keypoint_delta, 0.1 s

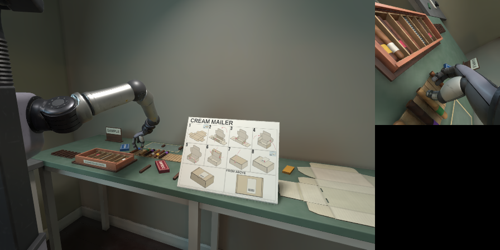R -283 364 1096, 0 100 0, -93 0 37, 22, tips 13 22 105, 20 57 105, 5 56 105, -8 34 55. Base. Camera 411, 0 20 98, 100 -1 0

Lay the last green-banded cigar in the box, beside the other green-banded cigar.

R508509497496500501505500498t499500500i500500500m500500500r500500500 B500500500
